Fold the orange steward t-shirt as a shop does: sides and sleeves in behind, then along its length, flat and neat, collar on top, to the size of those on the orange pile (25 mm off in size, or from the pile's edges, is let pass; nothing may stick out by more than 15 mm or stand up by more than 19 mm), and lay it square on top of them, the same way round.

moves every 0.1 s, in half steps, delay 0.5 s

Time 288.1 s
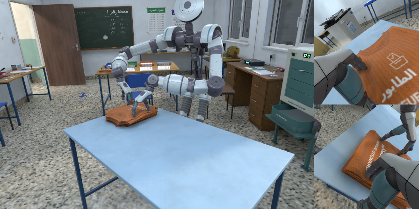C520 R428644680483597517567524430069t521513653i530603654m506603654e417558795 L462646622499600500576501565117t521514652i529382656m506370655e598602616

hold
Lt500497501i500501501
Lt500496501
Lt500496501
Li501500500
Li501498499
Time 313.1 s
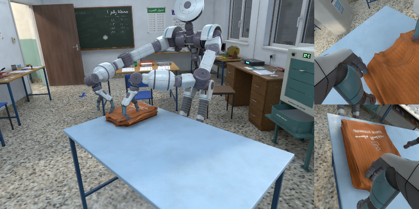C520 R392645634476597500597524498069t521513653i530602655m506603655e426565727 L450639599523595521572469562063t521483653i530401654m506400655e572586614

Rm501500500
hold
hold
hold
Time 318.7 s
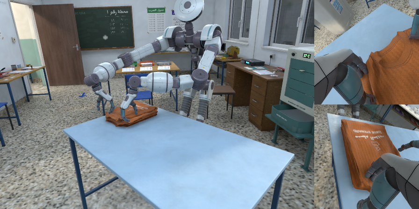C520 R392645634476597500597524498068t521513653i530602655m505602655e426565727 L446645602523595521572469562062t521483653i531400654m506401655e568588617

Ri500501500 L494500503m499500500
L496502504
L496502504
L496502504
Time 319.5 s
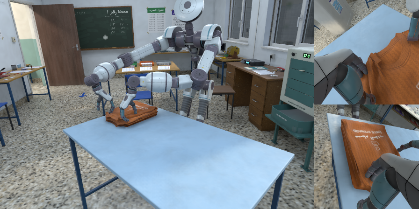C520 R392645634476597500597524498069t521513653i530602654m506602655e426565727 L445645604523595521571469563062t521483653i529401655m505401654e567589617

hold
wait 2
Li501500499
Ri501501500
hold
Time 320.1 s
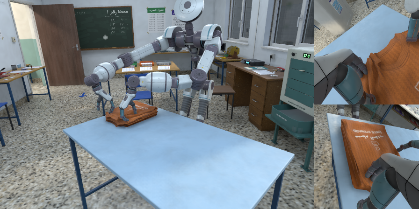C520 R392645634476597500597524498068t521513653i530602655m505602655e426565727 L444645604523595521572469563062t521483653i529401655m506401654e567588617

hold
Ri500501499m501500499 Li500499501
hold
L500500500
L500496500
Rm500500501 L499494499
L499490499500498500500
Ri499500500m499500501 L499486499
Ri499500501 L499482499
L499480499
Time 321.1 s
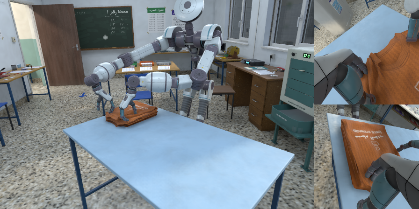C520 R392645634476597500597524498069t521513653i530602654m506602654e426565727 L444644604523595521572469562062t521483653i530401655m506401654e567588617

L499480501
L497478503
L494478506
L489476509
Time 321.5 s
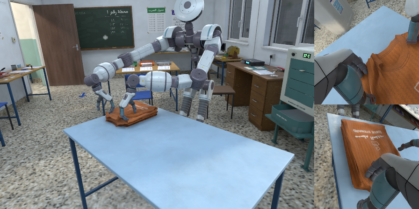C520 R392645634476597500597524498069t521513653i530602654m506602655e426565727 L444642604523595521571469563062t521483653i530401655m506401654e567588617

L488478513
L486480514
Ri500501499m501501500 L486488514
L483496514
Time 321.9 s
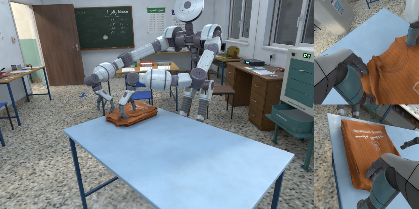C520 R392645634476597500597524498068t521513653i530602655m505602655e426565727 L444637604523595521571469563062t521483653i530401655m506401654e566586616

L481502517
L479504522
L478506523
L483508517
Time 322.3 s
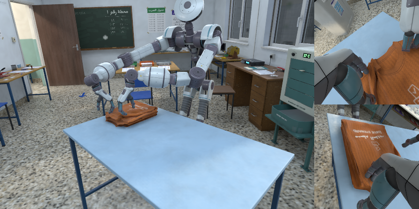C520 R392645634476597500597524498068t521513653i530602655m506602655e426565727 L441633607523595521571469563062t521483653i530401655m506401654e563585617

L490510510
Ri500500501 L496512504
Rm499500500 L499516501
L500518500
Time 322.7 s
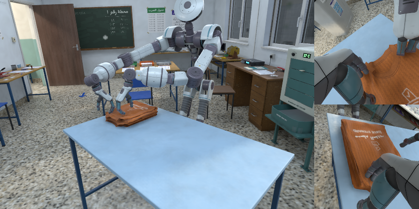C520 R392645634476597500597524498069t521513653i530603654m506603655e426565727 L437634612523595521571469563062t521483653i530401655m506401654e559585619

L500518500e501502499
L500516500e501500499
L501514499
L501510499
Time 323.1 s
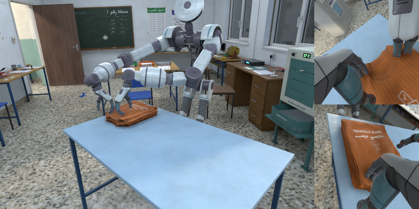C520 R392645634476597500597524498069t521513653i530602655m506603655e426565727 L436636612523595521571469563062t521483653i530401655m506401654e558586621

Ri501501500 L503510497
L506508494
Rm501500500 L508508491
Ri500501499 L510508490
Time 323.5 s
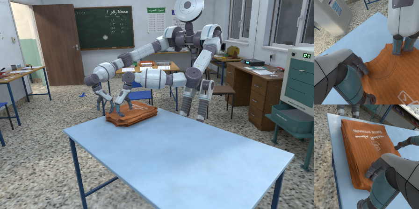C520 R392645634476597500597524498069t521513653i530602655m505603654e426565727 L436639612523595521571469563062t521483653i530401655m506401654e559586621

L508506491
L508502491
L507500493
hold
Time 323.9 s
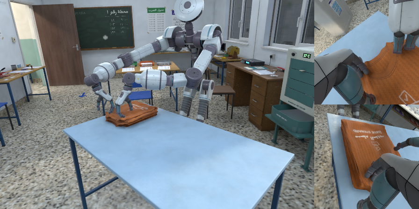C520 R392645634476597500597524498069t521513653i530602655m506603654e426565727 L437641611523595521571469563062t521483653i530401655m506401654e560587621

L501502499
Ri499500501m499500500
hold
hold
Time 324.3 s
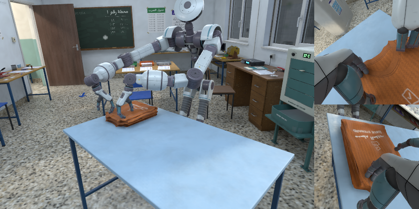C520 R392645634476597500597524498069t521513653i530603654m506602654e426565727 L439642610523595521571469563062t521483653i530401655m506401654e561587620

hold
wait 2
L501502499
Rm501500500
L503504497
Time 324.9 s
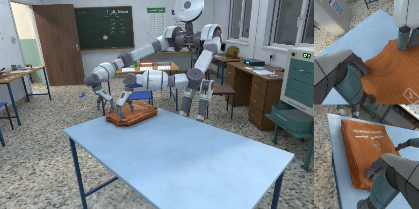C520 R392645634476597500597524498068t521513653i529602655m505602654e426565727 L439642610523595521571469563062t521483653i530401655m506401654e561587620

L503502497
Ri501500499 L504504496
L504502496
L504502496
Ri500501500 L503500497
L503500497
Rm499500500 L504500496
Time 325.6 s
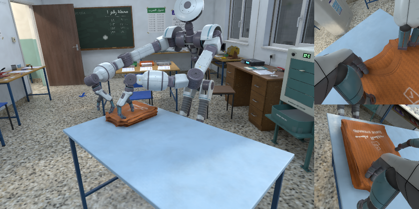C520 R392645634476597500597524498068t521513653i529602655m506602654e426565727 L439642609523595521571469563062t521483653i530401655m506401654e562588620

Ri500500501 L504502493
L506502494
L504500496
Ri499501500 L503500497
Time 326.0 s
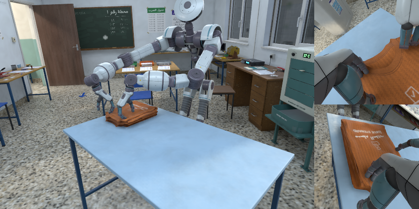C520 R392645634476597500597524498068t521513653i530602654m506602654e426565727 L440642608523595521571469563062t521483653i530401655m506401654e563588619

L501500496
Lm499500500
hold
hold
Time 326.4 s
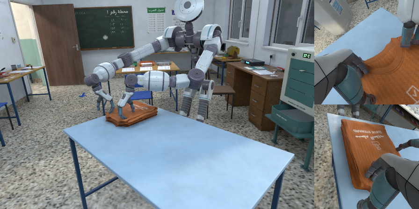C520 R392645634476597500597524498068t521513653i530602655m505602654e426565727 L441643607523595521571469563062t521483653i530401655m506401654e564588619

Rm501500501
hold
Ri501500500
Lm501500500
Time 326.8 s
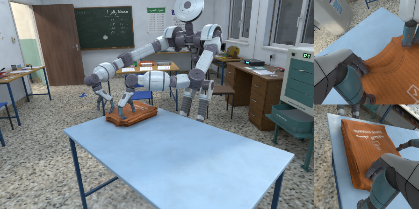C520 R392645634476597500597524498069t521513653i529602655m506602655e426565727 L441643607523595521571469563062t521483653i530401655m505401654e564588619

Rm500501500
hold
Rm500501499
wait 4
Ri499501499
Rm499500500
hold
hold
Ri500500501 L501500499
Rm500500501 L503500497
L504500496
L506502494
Rm501500500 L506502494
Ri501501500 L506502494
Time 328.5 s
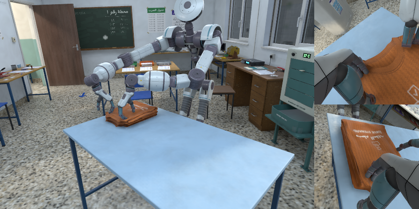C520 R392645634476597500597524498069t521513653i529603654m505603654e426565727 L441643607523595521571469563062t521483653i530401655m506401654e564588619

L506500494i499500500
L506500494
L506500494
L504500496i500501500
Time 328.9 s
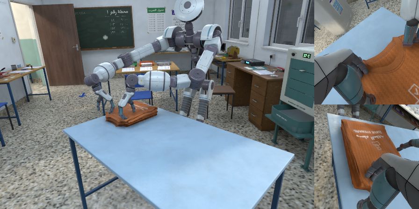C520 R392645634476597500597524498068t521513653i529602655m506602655e426565727 L442643606523595521571469563062t521483653i530401655m506401654e565588618

L503500494m499500500
L501500496
L503500497
Rm499500500
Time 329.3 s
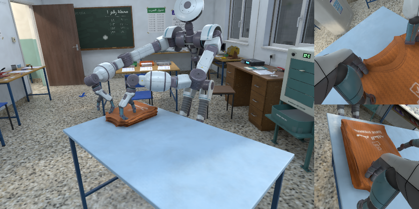C520 R392645634476597500597524498069t521513653i530602655m506602655e426565727 L443643605523595521571469563062t521483653i529401655m506401654e566588618

Ri499500500 Li500499500
hold
hold
Rm500500499
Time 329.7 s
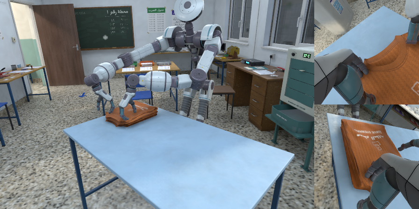C520 R392645634476597500597524498069t521513653i530602655m506602655e426565727 L444642604523595521571469563062t521483653i530401655m505401654e566588617

Lm501500500
hold
Rm501501500
Ri501500500
hold
R500498500m500500501 L499496499
R500496500 L499494499
R500492500 L500488500
R500490500 L501486501
R500486500i500501500 L500484500
R500486500 L500482500
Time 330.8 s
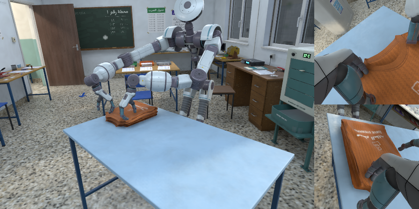C520 R392645634476597500597524498069t521513653i530602655m506603654e426565727 L444642604523595521571469563062t521483653i530401655m506401654e566588617

R500486500 L501482501499500501500
R499484501i499500500 L501482501497500503500
R500482500 L507484501496498504500
R500482500 L513482501494498506500e527498487
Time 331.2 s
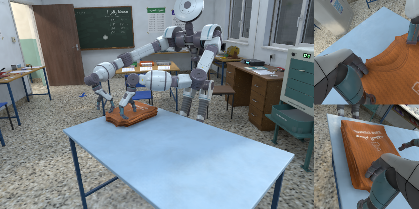C520 R392644634476597500597524498069t521513653i530602655m506603655e425564727 L444640604523595521571469563062t521483653i530401655m506401654e566587617

R506482500 L523482502493498507500
R510480501500502500500 L530482504492500509500
R516478501 L538484503493498507500
R518478501500504500500 L543480505493498507500
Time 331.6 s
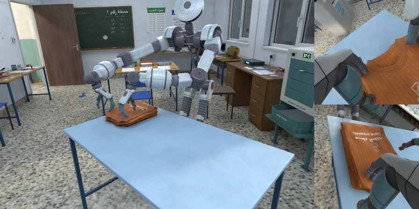C520 R392640634476597500597524498069t521513653i530603655m506603655e424563728 L444636604522596520571471564062t521483653i530401655m506401654e568587616

R524476501 L547480503493498507500
R527476501 L554482505493500507500
R533476501501502499500 L559484504494500506500
R535474501 L562482504493498507500
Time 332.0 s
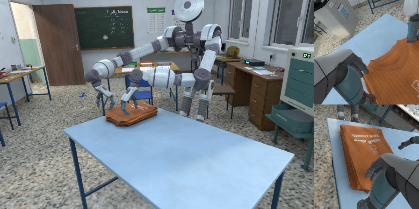C520 R393637634476597500597524497069t521513653i529603655m506603655e423562730 L449633604516598515572478566062t521483653i530401655m506401654e577588612

R535474501500502500500 L564484506494498506500e572502486
R534476502500502500500e492490517 L564484506494498506500e570498487
R528478502e493488513 L554484505496500504500
R523484502501502499500 L544492503497500503500
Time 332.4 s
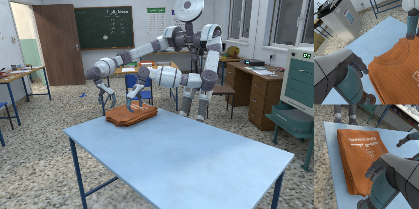C520 R398632634475597501597525495069t521513653i529603655m506603655e422561734 L458629605511599510572486567062t521483653i530401655m506401654e589590610

R516492501 L528496502499500501500
R508496500 L516496501
L506498500
L503500500500500500500
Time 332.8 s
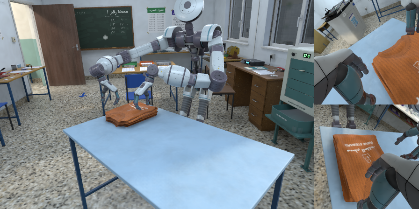C520 R406626634475597501597525494069t521513653i529603655m506603655e420559737 L472625606505600505572493569062t521483653i530401655m506401654e603590607

L500500500
R500498500
hold
hold
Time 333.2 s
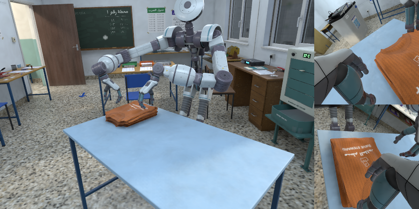C520 R408625634476597502597525493069t521513653i529603655m506603655e420559738 L476624606504600504572494569062t521483653i530401655m506401654e608590607

R500502503500502500500
R504502507 L497502500501500499500
R510500515500504500500 L493504499
R515500525500508500500 L489508497503500497500
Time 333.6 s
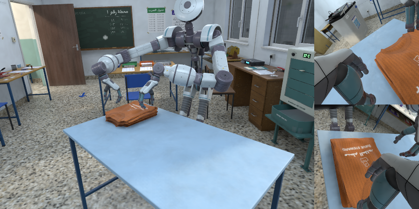C520 R408624634476597502597524493069t521513653i529603655m506603655e420559738 L476624606504600504572495569062t521483653i530401655m506401654e608590607

R521502536500512500500 L484510499504502493500
R526504548499516499500 L480512498505502491500
R531502555499518499500 L476514496507502493500
R532504562499520499500e485500580 L476518496508502491500
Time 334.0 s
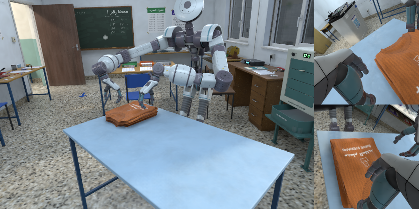C520 R409625636476597502597525492069t521513653i529603655m506603655e419559740 L476625606504600505572494569062t521483653i530401655m506401654e607590607

R535506562500520500500e487496579 L479520496508502491500
R535506562500520500500 L479518496508502491500
R537506560500520497500 L479518496508502491500
R534508560500520497500 L480518498508502491500
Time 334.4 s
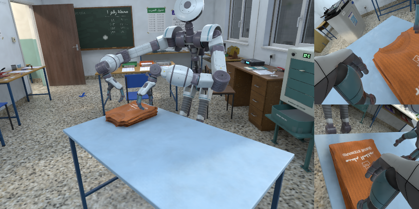C520 R414625646476597505595525480069t521513653i529603655m506603655e417561752 L472628605510599509573487568062t521483653i530401655m506401654e601590607

R534510560500522497500 L482520499508502491500
R534510557499522499500 L484520499508500491500
R535512559499522499500 L486520500507500493500
R537514560500520500500e503486569 L487520499506500494500
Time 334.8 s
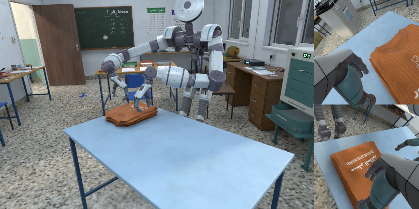C520 R421626657476597508592525469069t521513653i529603655m506603655e415560767 L468631605516598514572479566062t521483653i530401655m506401654e594590608

R538520564501520499500e504484571 L487522499504500496500
R538526564501522499500e507484571 L487522499503500494500
R535534559500522497500 L490522502503500494500
R529534548499522499500 L490518502504500496500
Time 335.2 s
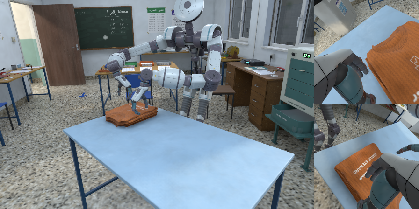C520 R428628669478597510586524455069t521513653i529603655m506603655e415560782 L465635605522596520571470564062t521483653i530401655m506401654e588590610

R518534534500516500500 L493518502
R509532520500510500500 L497520500
R503528508 L499516501
R503526506 L499514501
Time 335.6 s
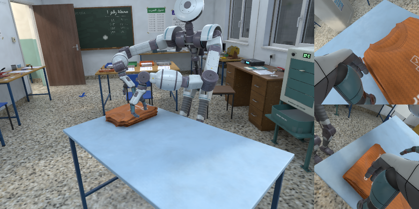C520 R435633681480597514578525443069t521513653i529603655m506603655e417557796 L463639605526594522570466563062t521483653i530401655m506401654e583590611

R501522504500502500500 L499510501
R500518503 L499508501
R500510500
R500506500i501500500 L500502500
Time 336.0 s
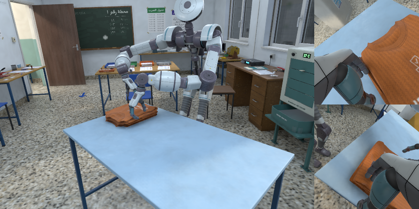C520 R438640686481597516573524436069t521513653i529603655m506603655e418557801 L462643605527593524570464562062t521483653i530401655m506401654e582591613

L500502500
Ri501499500
Ri500499500
hold
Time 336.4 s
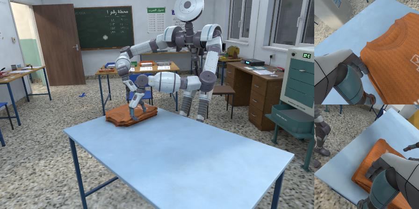C520 R438643687482597516573524436069t521513653i529603655m506603655e418559801 L461644606527593524570464562062t521483653i530401655m506401654e582592613

hold
hold
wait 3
Ri499500500
L500502500
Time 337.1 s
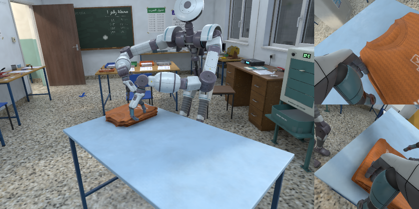C520 R438643687482597516573524436069t521513653i529602655m506603655e418559801 L461644606527593524570464562062t521483653i530401655m506401654e582592613

hold
L501502501
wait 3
Ri501500500 L499502501i500501500
L497502503
L496500504
L496500504
L494500506i501500500
hold
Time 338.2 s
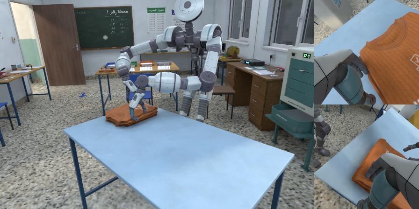C520 R438643687481597516573524436069t521513653i530602655m506603655e418559801 L462645606526593524570464562062t521483653i530401655m506401654e582592613

L494500506
L496500504i500499500
L494500506
L496500504
